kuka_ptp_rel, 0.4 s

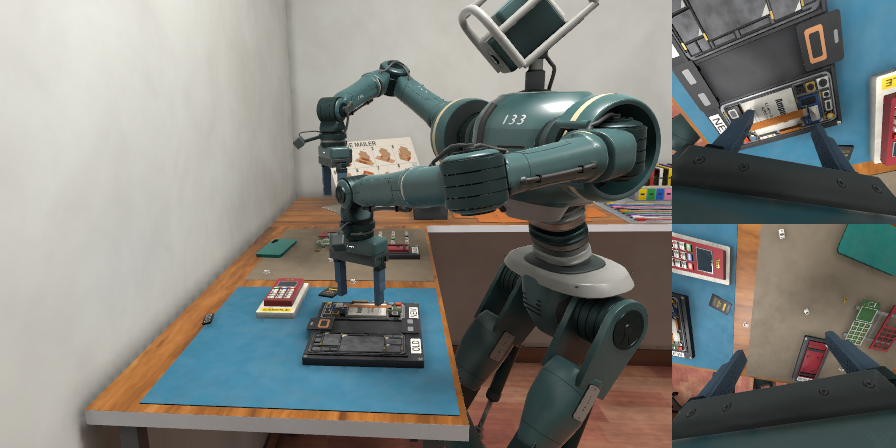R joints -19 121 20 122 -66 73 -141, 362 -324 198, 1 0 -100, 0 -100 0, 110. L joints 87 14 -99 94 -92 79 -67, 418 -6 51, -3 -2 -100, 55 -84 0, 80. Torso joints 375. Base. Camera 756 898 429, -30 -92 -23, -95 32 -4

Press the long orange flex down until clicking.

R: PTP_REL {A1 0.04, A2 0.01, A3 0.02, A4 -0.02, A5 0.05, A6 0.05, A7 -0.02}
L: PTP_REL {A1 -0.17, A2 0.29, A3 -0.60, A4 2.91, A5 -2.40, A6 0.62, A7 26.37}
